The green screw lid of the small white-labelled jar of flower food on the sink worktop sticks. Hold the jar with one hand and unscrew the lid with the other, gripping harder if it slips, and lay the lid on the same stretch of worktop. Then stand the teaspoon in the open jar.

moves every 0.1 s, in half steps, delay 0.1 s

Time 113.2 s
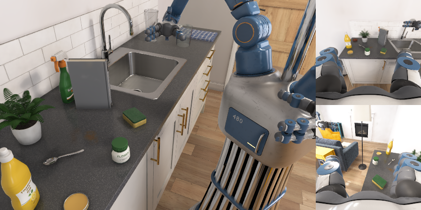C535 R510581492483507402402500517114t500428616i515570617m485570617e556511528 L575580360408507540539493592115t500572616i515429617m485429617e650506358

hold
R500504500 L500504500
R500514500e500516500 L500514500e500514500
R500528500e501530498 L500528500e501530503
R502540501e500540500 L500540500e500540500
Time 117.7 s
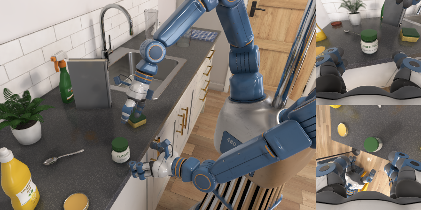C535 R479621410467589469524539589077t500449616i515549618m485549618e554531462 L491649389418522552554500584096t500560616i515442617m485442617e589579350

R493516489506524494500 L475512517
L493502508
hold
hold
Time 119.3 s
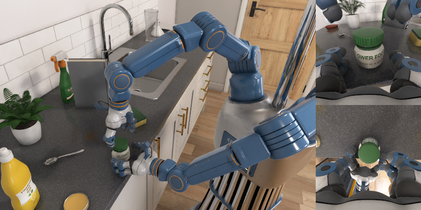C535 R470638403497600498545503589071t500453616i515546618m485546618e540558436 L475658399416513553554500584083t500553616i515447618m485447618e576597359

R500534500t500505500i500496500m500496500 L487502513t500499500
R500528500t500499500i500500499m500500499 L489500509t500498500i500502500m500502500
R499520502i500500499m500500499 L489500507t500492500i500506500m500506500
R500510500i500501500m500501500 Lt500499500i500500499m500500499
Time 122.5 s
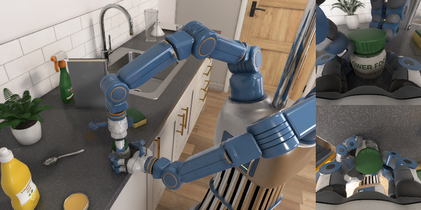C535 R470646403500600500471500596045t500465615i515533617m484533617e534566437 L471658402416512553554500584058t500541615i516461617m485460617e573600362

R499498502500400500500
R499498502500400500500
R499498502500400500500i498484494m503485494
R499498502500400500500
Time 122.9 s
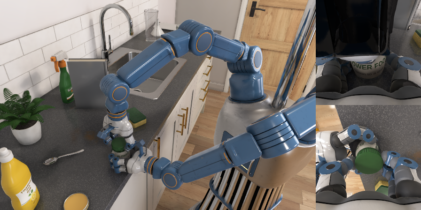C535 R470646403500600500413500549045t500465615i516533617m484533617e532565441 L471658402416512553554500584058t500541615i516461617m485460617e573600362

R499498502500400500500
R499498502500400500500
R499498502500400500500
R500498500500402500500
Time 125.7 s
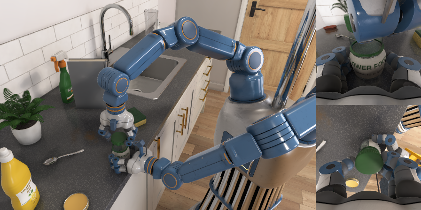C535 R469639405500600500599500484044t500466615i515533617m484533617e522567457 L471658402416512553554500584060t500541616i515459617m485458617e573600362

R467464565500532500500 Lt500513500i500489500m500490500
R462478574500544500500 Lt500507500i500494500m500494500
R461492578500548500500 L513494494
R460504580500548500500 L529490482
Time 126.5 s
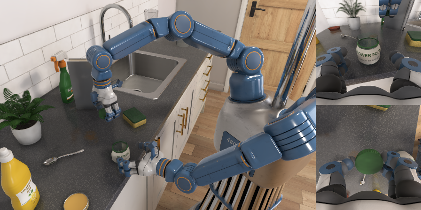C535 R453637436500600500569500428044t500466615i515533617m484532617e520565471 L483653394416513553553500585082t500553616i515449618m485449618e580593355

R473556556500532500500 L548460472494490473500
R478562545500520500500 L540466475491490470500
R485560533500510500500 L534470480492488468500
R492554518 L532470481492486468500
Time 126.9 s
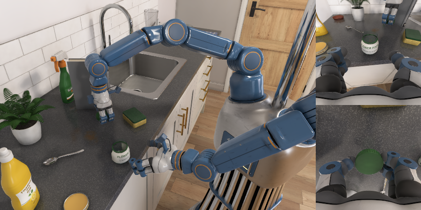C535 R447650448501600500553499415044t500466615i515533617m484532617e516573475 L493645388417533545546494589082t500553616i515449618m485449618e590574351

R495540509 L531472483491486470500
R499528504 L531474483491484470500
R499520502 L529474482491484470500
R499516502 L529476484491484470500
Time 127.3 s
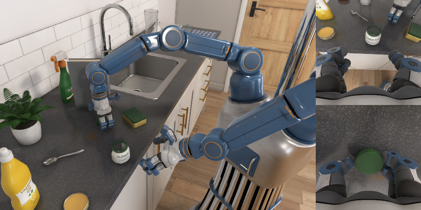C535 R446659449501600499552499415044t500466615i515533617m484532617e514579476 L499639384423554533533490594082t500553616i515449618m485449618e596558356

R500512500 L521484488494488479500
L508492494
Rm506484494
R502502501500500500500
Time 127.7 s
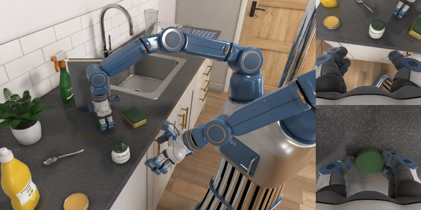C535 R446660450500600500552500415044t500466615i515533617m484532617e514580476 L503636382428564526525490596082t500553616i515449618m485449618e601552357

L499500502498500499500
hold
hold
Rt500517494i498486495m503485495 L513490492496492488500
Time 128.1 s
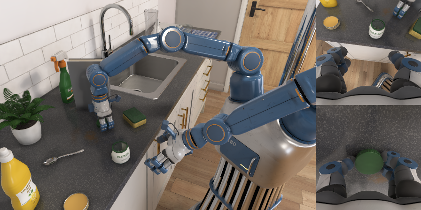C535 R446660450500600500552500415044t500466615i515533617m485533617e514580476 L503636382428565525525490596082t500553616i515449618m485449618e601551357

Rt500508498i498493498m502493498 L525480483491484476500
R502500501t500499500i499500500m500499500 L532476479491482472500
Rt500499500i499501500m500501500 L534478480491482472500
Rt500498500i500501500m500501500 L534478480490480473500
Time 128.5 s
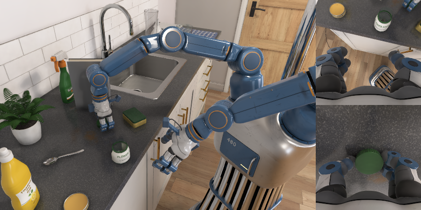C535 R446660450500600500552500415046t500464615i516534617m484533617e514580476 L508632378438578513512493599082t500553616i515449618m485449618e605550355

R500496500t500498500i500502500m501502500 L536480481489482475500
R499480497t500496500i499504500m501504500 L534484480492486480500
R497462491499502502500t500493500i499508500m501508500 L529488482494490487500
R491448476496506507500i499506500 L518494489496494492500
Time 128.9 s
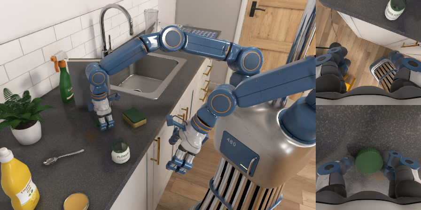C535 R445658449500600500552500415052t500461615i516536617m484536617e514579476 L516628374451587501499499600082t500553616i515449618m485449618e609545359

R486442461491510514500t500503500i500497500m500497500
R477444444487518521500t500511500i500489500m500488500
R472450427482524528500t500512500i500488500m500488500
R468460420478526533500t500511500i500488500m500488500
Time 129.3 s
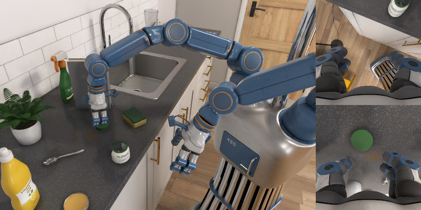C535 R441646439487599492543499410048t500464616i515535617m485534618e516572474 L517628373453588499497500600082t500553616i515449618m485449618e610543359

R467470417474526533500t500511500i500488500m500488500
R463480416470526534500t500501500i500498500m500498500
R463490416468528533500t500508497i500493497m500493497
R462504424468526532500t500503501i500496500m500496500
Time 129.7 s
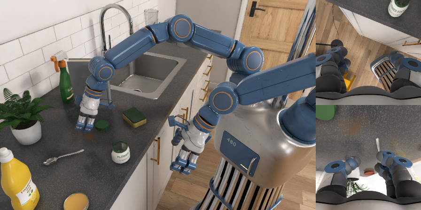C535 R433640420460589479525488404030t500473616i515525617m485525618e519567469 L517628373453588499497500600082t500553616i515449618m485449618e610543359

R465514435469522530500m500496500
R473522455473516523500t500502501i500498501
R481524475482510515500t500506497i500495498m500495498
R491516490491504508500t500502500i500499500m500499500
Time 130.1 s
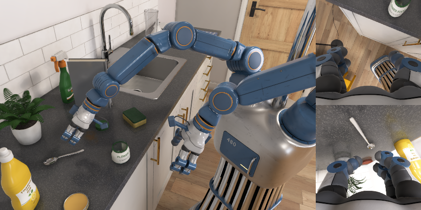C535 R427643407440574469514471405022t500477616i515521617m485521617e520570460 L517628373453588499497500600082t500553616i515449618m485449618e610543359

hold
hold
hold
hold
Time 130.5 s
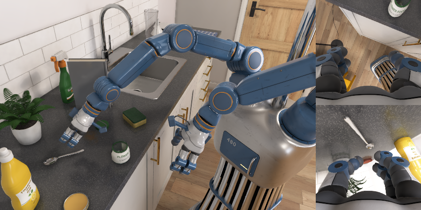C535 R426644407438572468514469406019t500478616i515520617m485520617e520572459 L517628373453588499497500600082t500553616i515449618m485449618e610543359

hold
R487504494500502500500
R473510487
R464522482
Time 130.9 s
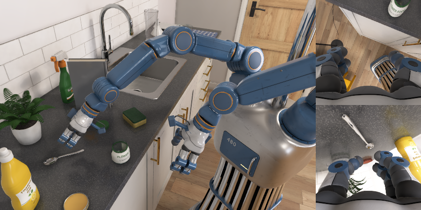C535 R424645406438572468513469406019t500478616i515520617m485520617e519573458 L517627373453588499497500600082t500553616i515449618m485449618e610543359

R462532481
R471540486
R484540492
R495534496
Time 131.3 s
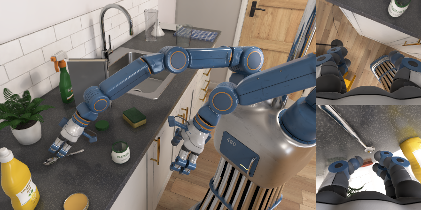C535 R417653402439572468513469406019t500478616i515520617m485520617e516590455 L517628373453588499497500600082t500553616i515449618m485449618e610543359

R498524499
R500518500
R500514500
R500508500502502501500
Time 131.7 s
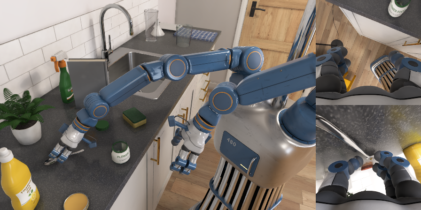C535 R416659402438572468513469406019t500478616i515520617m485520617e516598453 L517628373453588499497500600082t500553616i515449618m485449618e610543359

R500502500
R503500499500500500500t500499500
Rt500503500i500497500m500498500
Rt500505500i500495500m500496500
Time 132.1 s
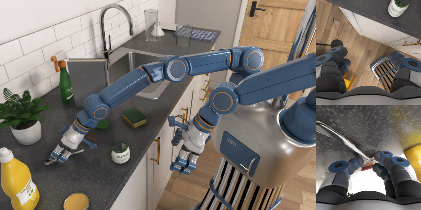C535 R416659402438572469512470405019t500479616i515520617m485520617e516598453 L517628373453588499497500600082t500553616i515449618m485449618e610543359

R500500500i500495500m500495500
Rt500505500i500494500m500495500
Rt500505500i500493502m500495500
Rt500505500i500493502m500494503
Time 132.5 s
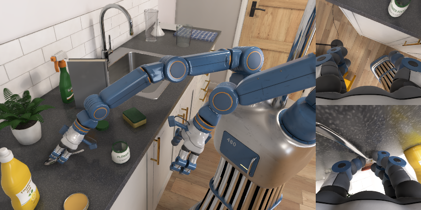C535 R416659402438572469512470405009t500484616i515515618m485516618e516599453 L517628373453588499497500600082t500553616i515449618m485449618e610543359

Rt500505500i500492500m500494502
Rt500505500m500492500
Rt500505500i501494498
Rt500502498i501497499m500496498
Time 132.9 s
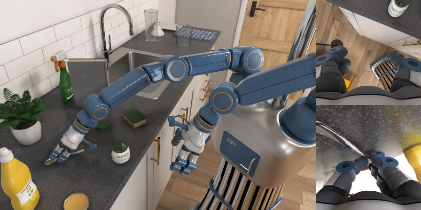C535 R416659402438572469512470406000t500489616i514510620m485510620e516599453 L517628373453588499497500600082t500553616i515449618m485449618e610543359

R503500503t500503497i501496498m500497498
R514500509t500501498i501497499m500499499
R528500516i500496498m500501500
R538500524t500501500m500501501
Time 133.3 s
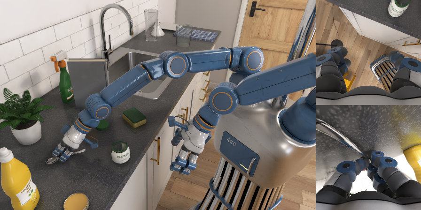C535 R418659403438572469512470406000t500491615i515509620m485505618e516595454 L517628373453588499497500600082t500553616i515449618m485449618e610543359

R544500527
R544502527t500502500
R544502527
R544502527
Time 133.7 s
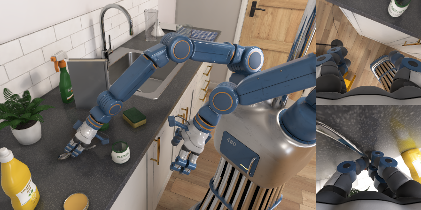C535 R427659409438572469512469406000t500491615i514509620m485506619e518579456 L517628373453588499497500600082t500553616i515449618m485449618e610544359

R544502527
R540500524i501495498m500499499
R533500522i501496498
R519502513i500499499m500499500
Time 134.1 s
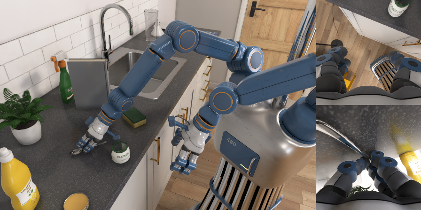C535 R436659414438572469512469406000t500491615i515509620m485506618e522569455 L517628373453588499497500600082t500553616i515449618m485449618e610544359

Rt500499500i499501499m500501500
Rt500498500i500504499m500503497
Rt500497500i500504498m500506499
Rt500497500i500506499m500506498
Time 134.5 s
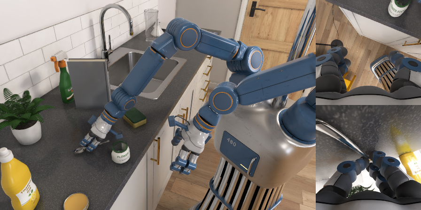C535 R438659415438572469512470406000t500490615i514511619m484506617e523567455 L517628373453588499497500600082t500553616i515449618m485449618e610543359

Rt500492500i500508499m500510501
Rt500489500i501513499m500512501
Ri501508499m500509501
Ri501503500m500506501
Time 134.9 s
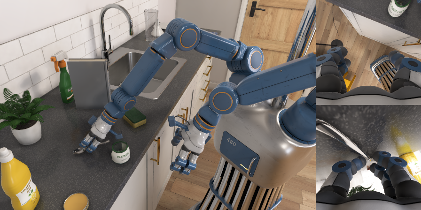C535 R438660416438572469512470405012t500482615i514520618m484516617e523567455 L517628373453588499497500600082t500553616i515449618m485449618e610543359

Rt500496501
Rt500497501m500502500
Rt500497501
hold
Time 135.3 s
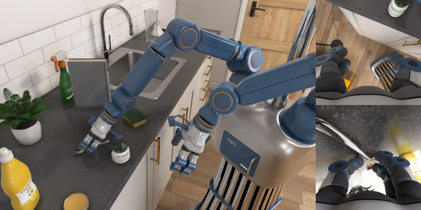C535 R438659415438572469512470405019t500479615i515521618m484520617e523567455 L517628373453588499497500600082t500553616i515449618m485449618e610543359

R500498500
R500488500
R500474500t500498501
R502456501t500500501
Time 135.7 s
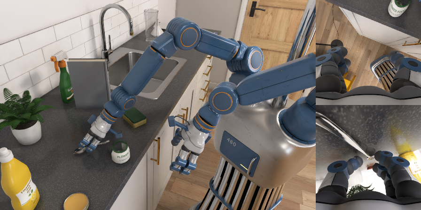C535 R438657415438572469512470405021t500477616i515521618m484520617e524566455 L517628373453588499497500600082t500553616i515449618m485449618e610544359

R502440501t500501500
R502434501
R500436500
R501448498
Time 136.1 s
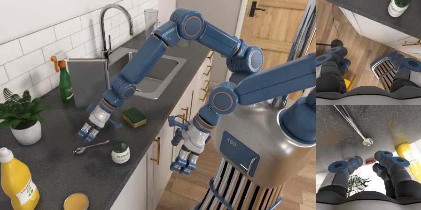C535 R438645416438572469512470405020t500477616i515521618m484520617e526559459 L517628373453588499497500600082t500553616i515449618m485449618e610543359

R500462500
R500480500
hold
hold
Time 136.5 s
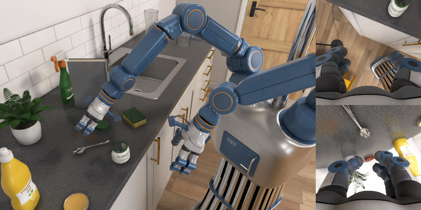C535 R438638415438572469512470405020t500478616i515521618m484520617e528555462 L517628373453588499497500600082t500553616i515449618m485449618e610543359

Rm500501501
Rt500493503i500507502m500507503
Rt500477506i500522505m500521505
Rt500461503i500536504m500537503
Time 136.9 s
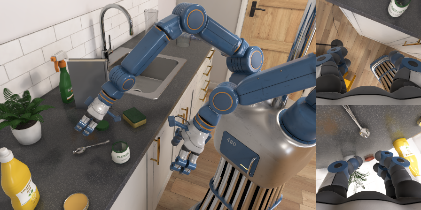C535 R438638415438572469512470405026t500475618i515524619m484523619e528555462 L517628373453588499497500600082t500553616i515449618m485449618e610543359

Rt500460498i500537500m500538500
Rt500469494i500531495m500534495
Ri500521494
hold
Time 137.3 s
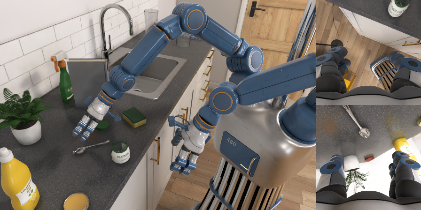C535 R438638415438572469512470405106t500434618i515562621m484563620e528555462 L517628373453588499497500600082t500553616i515449618m485449618e610543359

hold
R503500503t500500499i500500499m500499499
R507500504t500507500i500492500m500492500
R509500503502498501500t500511500i500489500m500488500
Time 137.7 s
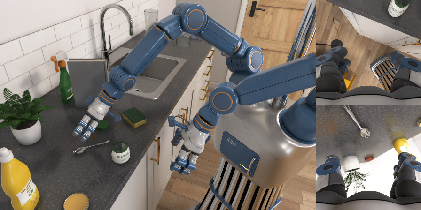C535 R438638416438572469512470405114t500430616i515569618m484568618e528555462 L517628373453588499497500600082t500553616i515449618m485449618e610543359

R513502504504496499500t500511499i500490499m500489499
R515504507507494498500t500510499i500491499m500490499
R516504510509492497500t500511499i500490499m500489499
R518506510512492496500t500512499i500489499m500488498
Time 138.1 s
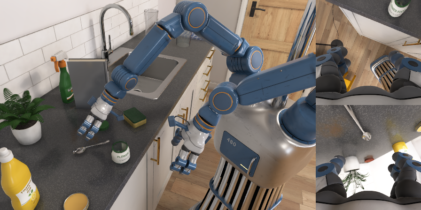C535 R441639417440574470515474405090t500443616i515556618m484555617e529553462 L517628373453588499497500600082t500553616i515449618m485449618e610543359

R520506509512490496500t500512497i500488497m500487496
R524506510512488496500t500513495i500487495m500487494
R525508513515488494500t500514493i500487493m500486494
R527510513516488495500t500512494i500487494m500487495
